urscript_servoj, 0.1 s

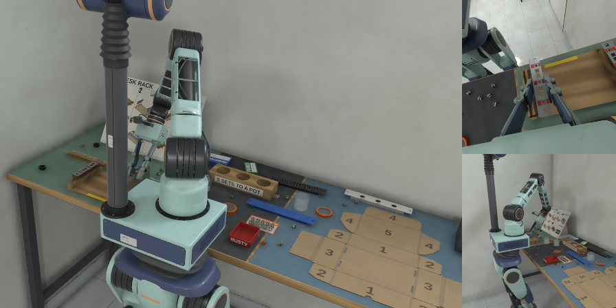R joints -30 47 9 96 17 69 30, 276 319 104, -62 1 -79, 3 100 -1, 26. Torso joints 427. Base. Camera -979 -529 962, 83 33 -45, 41 -91 9
servoj([-0.5311, 0.8245, 0.1606, 1.6751, 0.3033, 1.2005, 0.5156])
rq_move(207)
set_torso([0.427])
set_base([0.000, 0.000, 0.0000])

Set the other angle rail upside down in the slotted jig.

servoj([-0.5002, 0.8736, 0.1711, 1.6314, 0.3085, 1.2602, 0.4744])
rq_move(254)
set_base([0.000, 0.000, -0.0002])
